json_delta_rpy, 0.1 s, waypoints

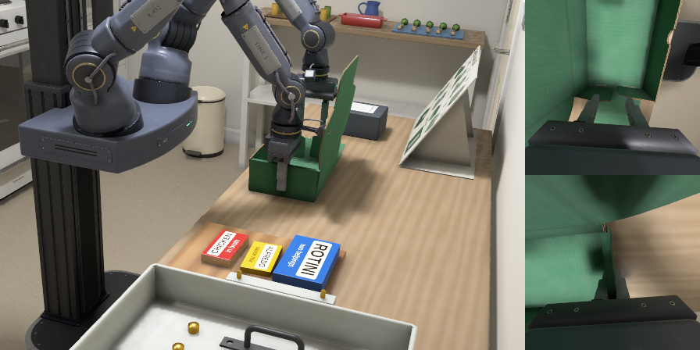R 486 -102 32, 1 0 -100, 0 -100 0, 9. L 492 130 108, 2 -1 -100, -100 2 -2, 48. Base. Camera 823 -1417 644, -26 88 -40, 95 31 6

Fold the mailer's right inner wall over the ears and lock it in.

{"right": {"position": {"x": -1.3, "y": -0.8, "z": -5.7}, "rotation": {"roll": 0.0, "pitch": 0.3, "yaw": -0.3}, "grip": 0.06}, "left": {"position": {"x": 0.0, "y": 8.1, "z": 7.0}, "rotation": {"roll": -0.7, "pitch": 0.0, "yaw": 4.1}, "grip": 0.34}, "base": {"forward": -0.1, "left": 0.0, "turn_left": 0.0}}
